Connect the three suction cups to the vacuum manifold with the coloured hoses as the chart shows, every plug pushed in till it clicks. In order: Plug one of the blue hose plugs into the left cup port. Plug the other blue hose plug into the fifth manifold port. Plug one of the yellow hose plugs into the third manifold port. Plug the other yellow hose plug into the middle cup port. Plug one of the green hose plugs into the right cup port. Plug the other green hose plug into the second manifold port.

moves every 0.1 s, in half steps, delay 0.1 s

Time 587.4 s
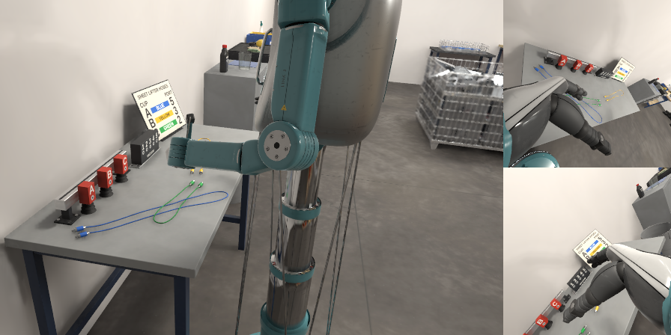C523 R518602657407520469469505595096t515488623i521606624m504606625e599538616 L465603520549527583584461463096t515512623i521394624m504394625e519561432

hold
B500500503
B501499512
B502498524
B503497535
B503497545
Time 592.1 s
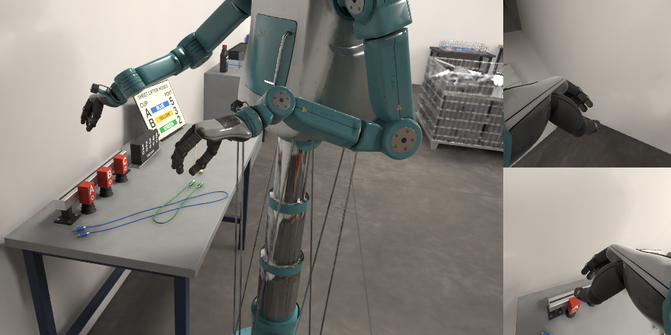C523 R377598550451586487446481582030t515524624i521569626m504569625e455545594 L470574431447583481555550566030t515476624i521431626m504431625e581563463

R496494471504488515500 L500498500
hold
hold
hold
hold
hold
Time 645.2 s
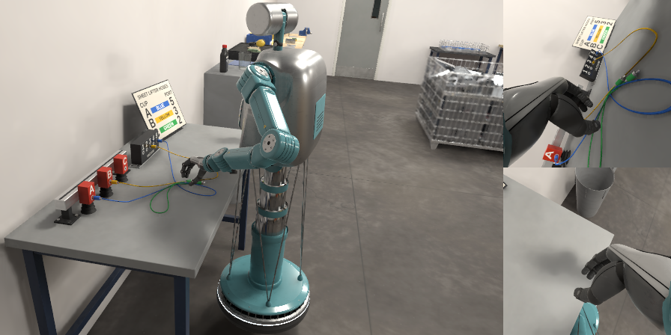C523 R507654772461577449524562575031t515524624i521570625m504569625e592606767 L449669611452587509552537423030t515476624i521431626m504431625e525602538

B503472471
B501487486
hold
hold
hold
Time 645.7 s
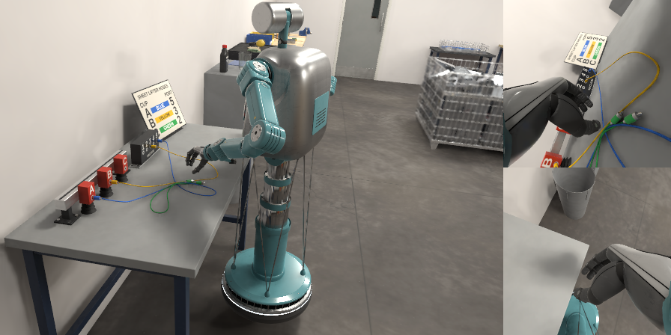C523 R523654787456577453531562572031t515524624i521570625m504569625e607606774 L449668632453587513545537418030t515476624i521431626m504431625e518602553

L502500501
hold
hold
hold
hold
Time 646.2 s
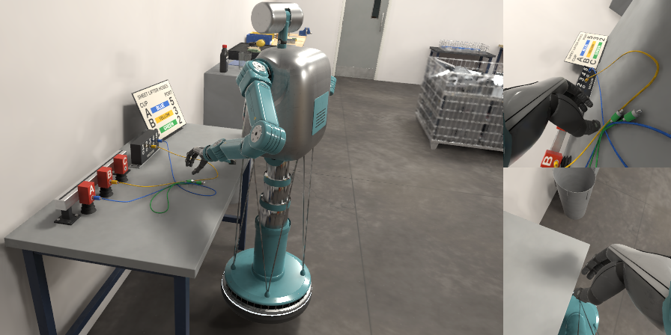C523 R522654786457577453531562572031t515524624i521570625m504569625e607606773 L449669631453587514545537418030t515476624i521431626m504431625e518602552

L511508512496506488500t500499500i500502500
L523518523491510474500t500494500i500507500m500506500
L533526530485514461500t500489500i500512500m500511500
L540532534482516454500t500489500i500506500m500511500
L539534531481518456500t500497500i500505499m500505500
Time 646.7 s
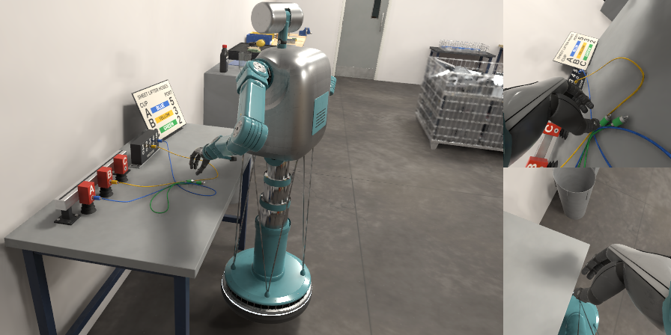C523 R522654786457577453531562572031t515524624i521570625m504569625e607606774 L454672636469594511544525414019t515471624i521437626m504436625e499597549

L535534523484516460500t500497500m500503500
L525532517488512471500t500496498i500506498m500501499
L515530513495508482500t500499500i500501500m500501500
L507530507498504492500t500496499i500501500m500501500
L503526502t501488497i499506498m500504499
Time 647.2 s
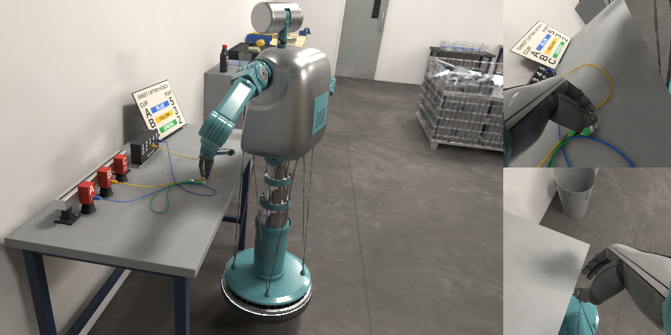C523 R522654786457577453531562572031t515524624i521570625m504569625e607606774 L463681641499600500537501407004t515463623i521444624m504443625e478598555

L502516501t500501500i500499500m499500500
Lt500504501i500497501m500499500
Lm500498501
hold
Lt500501501
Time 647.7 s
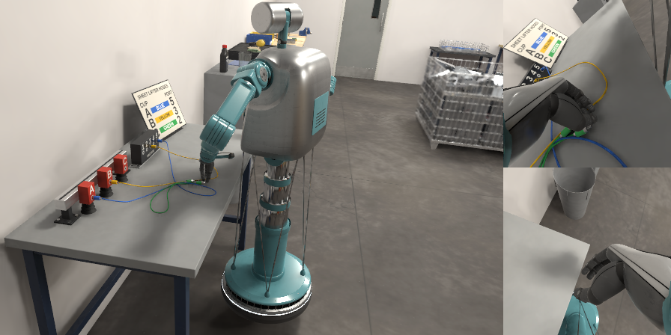C523 R522654786457577453531562572031t515524624i521570625m504569625e607606773 L464685642500600500537500407005t515463624i521443625m504443625e478601556

L494500506t500507501i500494500m500494500
L482502512t500510500i500490500m500490500
L473502515500498500500t500509500
L466500511
L464500503500496500500
L465500495500494500500
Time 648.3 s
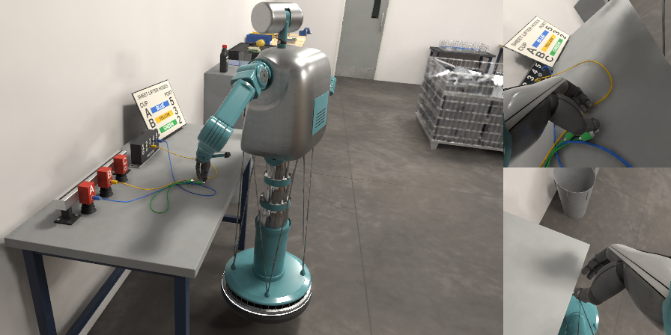C523 R522654786457577453531562572031t515524624i521570625m504569625e607606773 L458685644500600500538500407025t515473624i521433625m504433625e476603558

L466500489500492500500
L469500482500490500500
L471500475500490500500
L472500477500490500500
L471500478500490500500
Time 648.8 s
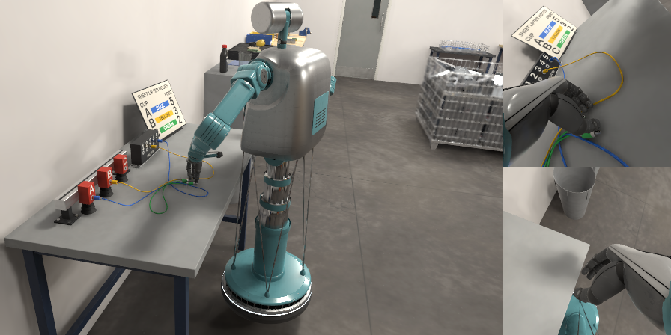C523 R522654786457577453531562572031t515524624i521570625m504569625e607606773 L450685640500600500544500410026t516474624i521433625m504433625e474600558

L470500480499492502500
L476500486499494502500
L488500492
L497500498
hold
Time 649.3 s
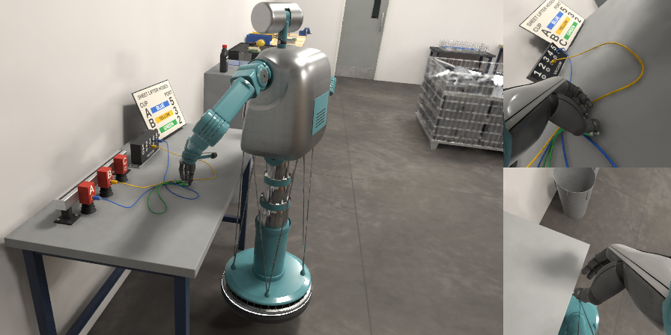C523 R522654786457577453531562572031t515524624i521570625m504569625e607606773 L444685636500600500550500413026t516474624i521433625m504433625e473598557

hold
hold
L492500509489518495500e476502515
L483498518480534491500e454506529
L475496519476538489500e452512535
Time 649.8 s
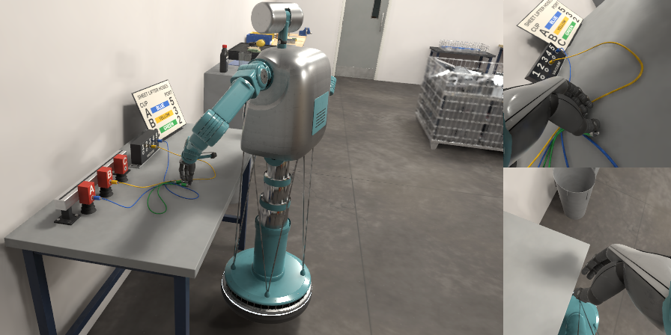C523 R522654786457577453531562572031t515524624i521570625m504569625e607606773 L443685636501600497546497411026t516474624i521433625m504433625e471598558

L474496514473530489500
L472494505477518492500
L471496497483506493500
L468500490
L471500490
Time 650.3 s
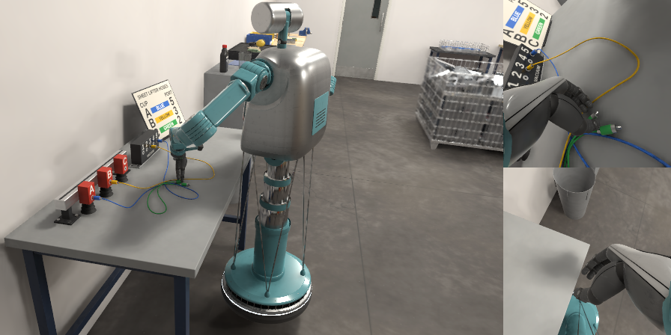C523 R522654786457577453531562572031t515524624i521570625m504569625e607606774 L436684638507597476524475406026t516474624i521433625m504433625e462602566

L483500493
hold
L498500499
hold
hold
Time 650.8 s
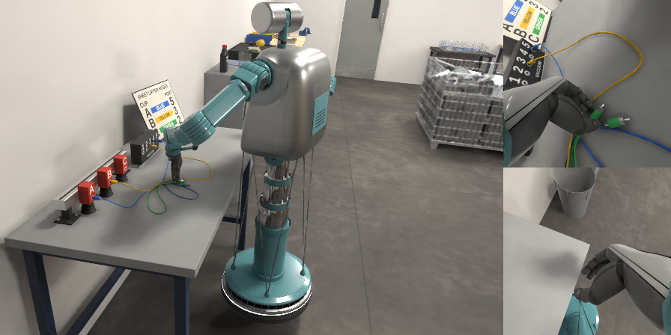C523 R522654786457577453531562572031t515524624i521570625m504569625e607606773 L432684637507597475524474407026t516474624i521433625m504433625e461602567

hold
hold
hold
hold
hold
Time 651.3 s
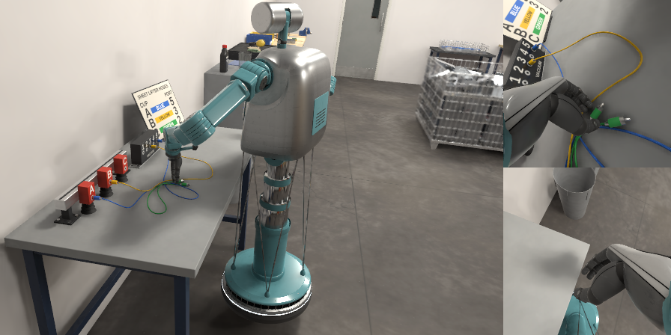C523 R522654786457577453531562572031t515524624i521570625m504569625e607606773 L432684637507597475525474407026t516474624i521433625m504433625e461602567

hold
hold
hold
hold
hold
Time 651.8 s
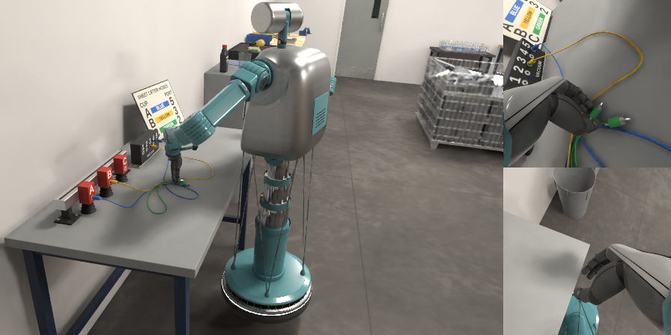C523 R522654786457577453531562572031t515524624i521570625m504569625e607606773 L432684637507597475525474407026t516474624i521433625m504433625e461602567

hold
hold
hold
hold
hold
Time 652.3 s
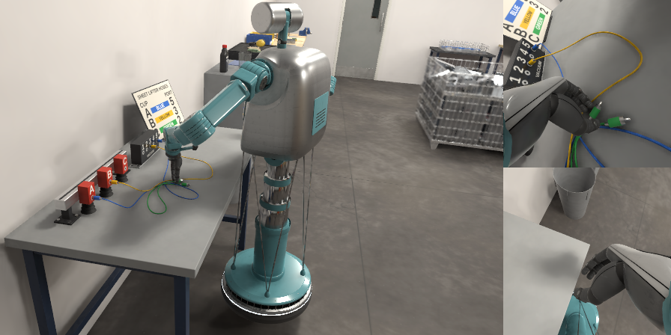C523 R522654786457577453531562572031t515524624i521570625m504569625e607606773 L432684637507597475525474407026t516474624i521433625m504433625e461602567

hold
hold
hold
hold
hold
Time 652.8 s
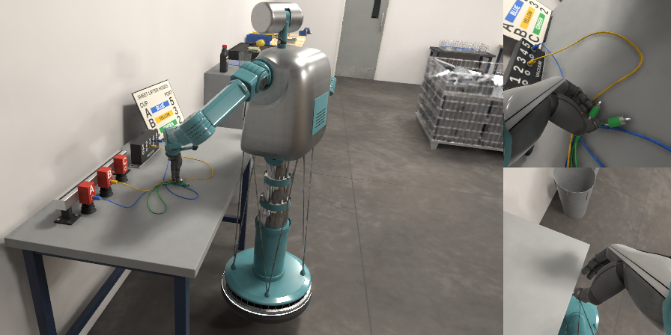C523 R522654786457577453531562572031t515524624i521570625m504569625e607606773 L432684637507597475525474407026t516474624i521433625m504433625e461602567

hold
L500502500505486503500
L498502499509472504500
L499502497516468506500
L499504497519474508500
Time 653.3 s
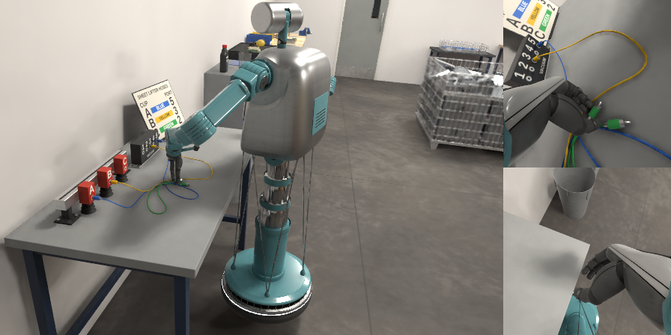C523 R522654786457577453531562572031t515524624i521570625m504569625e607606773 L432684637508597479534477409026t516474624i521433625m504433625e462601565

L501506496525484512500
L502506497529494515500
L502502497519500511500
hold
hold
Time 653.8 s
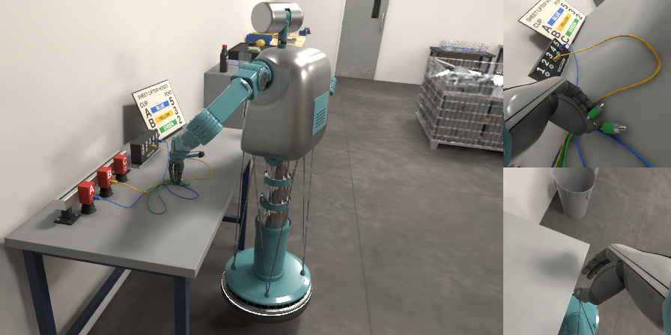C523 R522654786456577453531562572031t515524624i521570625m504569625e607606773 L432685637500600500547500412026t515474624i521433625m504433625e468598560

hold
hold
hold
hold
Lt499499500
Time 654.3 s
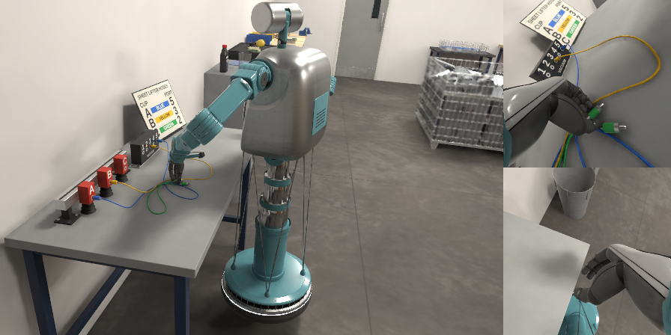C523 R522654786457577453531562572031t515524624i521570625m504569625e607606773 L432685637500600500547500412026t515474624i521433625m504433625e468598560

hold
hold
hold
hold
hold
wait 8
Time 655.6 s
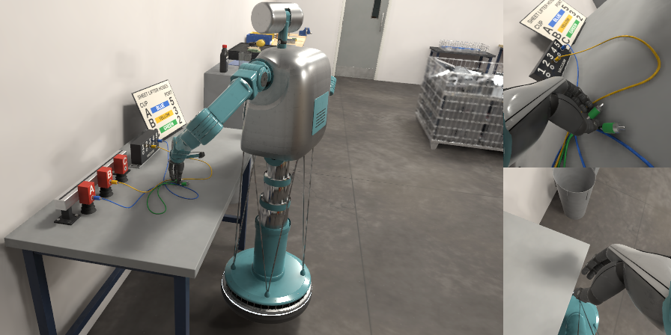C523 R522654786457577453531562572031t515524624i521570625m504569625e607606773 L432685637500600500547500412026t515474624i521433625m504433625e468598560

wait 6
L500504500500488500500t500496500i500502500m500503500
L499504497500478500500t500494500i500504500m500505500
L499506497500484500500m500505500
Lt501494500i500504500m500505500
Lt501498499i500504500m500505500
